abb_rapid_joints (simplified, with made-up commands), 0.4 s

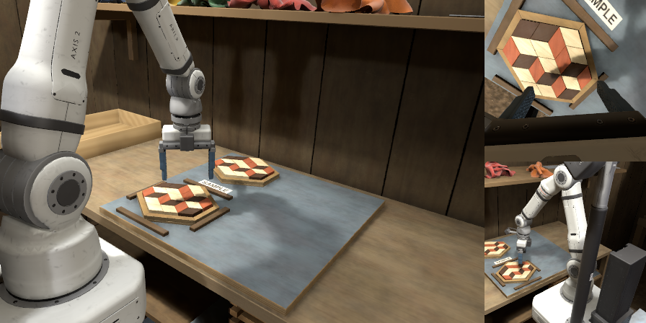R joints -10 14 131 0 34 -34, 433 65 117, 1 0 -100, 70 -71 1, 102. Torso joints 533. Base. Camera -171 -536 495, 75 55 -37, 60 -80 4
MoveAbsJ [-10.0,14.1,131.1,-0.3,34.2,-34.5], v10, fine, tool0;
g_MoveTo 101.7;
Set_torso [533.5];
Set_base [0.0,0.0,0.0];

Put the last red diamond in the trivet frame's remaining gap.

MoveAbsJ [-16.2,7.4,130.6,0.1,41.6,-15.0], v200, fine, tool0;
g_MoveTo 110.0;
